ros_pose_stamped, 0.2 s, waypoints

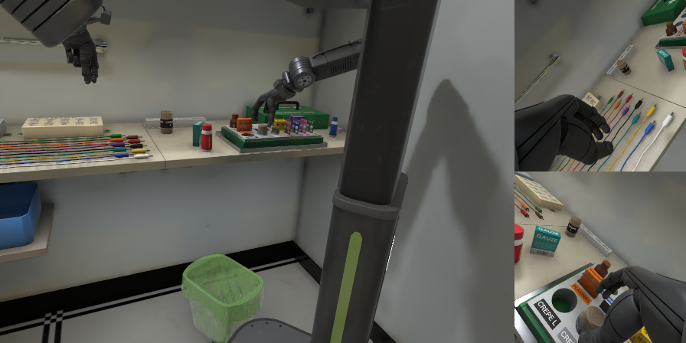R 296 -337 886, 14 10 -98, 92 -37 9, 56, tips 12 5 104, 20 73 106, 5 73 106, -8 34 55, -18 33 50. L 539 98 1013, 0 0 -100, -64 77 0, 9, tips 13 -28 104, 20 -50 105, 5 -50 105, -8 -34 55, -18 -33 50. Base. Camera -168 627 1107, 41 -84 -35, -89 -46 7
right_pose: {position: {x: 0.2963, y: -0.3369, z: 0.8860}, orientation: {x: -0.824, y: -0.560, z: -0.088, w: 0.003}}
right_gripper: {position: 0.0556}
right_thumb: {thumb_x: 0.0121, thumb_y: 0.0050, thumb_z: 0.1044}
right_index: {index_x: 0.0202, index_y: 0.0733, index_z: 0.1056}
right_middle: {middle_x: 0.0050, middle_y: 0.0731, middle_z: 0.1055}
right_ring: {ring_x: -0.0082, ring_y: 0.0335, ring_z: 0.0554}
right_little: {little_x: -0.0175, little_y: 0.0332, little_z: 0.0499}
left_pose: {position: {x: 0.5387, y: 0.0976, z: 1.0132}, orientation: {x: -0.342, y: 0.940, z: -0.001, w: 0.000}}
left_gripper: {position: 0.0094}
left_thumb: {thumb_x: 0.0127, thumb_y: -0.0284, thumb_z: 0.1043}
left_index: {index_x: 0.0204, index_y: -0.0503, index_z: 0.1052}
left_middle: {middle_x: 0.0052, middle_y: -0.0504, middle_z: 0.1055}
left_ring: {ring_x: -0.0083, ring_y: -0.0341, ring_z: 0.0553}
left_little: {little_x: -0.0181, little_y: -0.0330, little_z: 0.0499}
base: {forward: 0.0000, left: 0.0000, turn_left: 0.000}

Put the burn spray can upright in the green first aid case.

right_pose: {position: {x: 0.3228, y: -0.2971, z: 0.9054}, orientation: {x: -0.824, y: -0.560, z: -0.088, w: 0.001}}
right_gripper: {position: 0.0549}
right_thumb: {thumb_x: 0.0122, thumb_y: 0.0050, thumb_z: 0.1044}
right_index: {index_x: 0.0197, index_y: 0.0728, index_z: 0.1055}
right_middle: {middle_x: 0.0049, middle_y: 0.0726, middle_z: 0.1049}
right_ring: {ring_x: -0.0082, ring_y: 0.0335, ring_z: 0.0555}
right_little: {little_x: -0.0173, little_y: 0.0333, little_z: 0.0500}
left_pose: {position: {x: 0.5392, y: 0.0974, z: 1.0128}, orientation: {x: -0.342, y: 0.940, z: -0.002, w: 0.001}}
left_gripper: {position: 0.0105}
left_thumb: {thumb_x: 0.0129, thumb_y: -0.0285, thumb_z: 0.1043}
left_index: {index_x: 0.0204, index_y: -0.0503, index_z: 0.1051}
left_middle: {middle_x: 0.0045, middle_y: -0.0510, middle_z: 0.1055}
left_little: {little_x: -0.0175, little_y: -0.0331, little_z: 0.0490}
base: {forward: 0.0001, left: -0.0001, turn_left: 0.000}
